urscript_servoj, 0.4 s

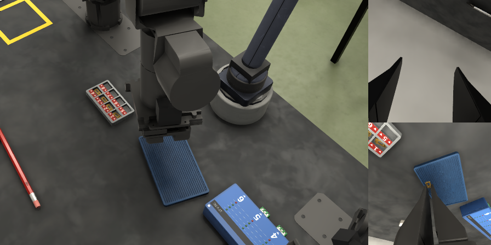R joints 69 4 115 48 93 9, 169 -27 901, 13 19 -97, -86 51 -1, 5. L joints -17 -57 150 29 57 4, 285 269 997, 84 -31 -44, 17 92 -35, 75. Camera 437 245 1457, -45 -36 -82, -73 67 10
servoj([1.1960, 0.0755, 2.0125, 0.8305, 1.6190, 0.1577]) # right
rq_move(237) # right
servoj([-0.3017, -0.9929, 2.6135, 0.5034, 0.9876, 0.0674]) # left
rq_move(0) # left

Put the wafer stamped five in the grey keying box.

servoj([1.1633, 0.0502, 2.0836, 0.9116, 1.5748, -0.1943]) # right
rq_move(242) # right
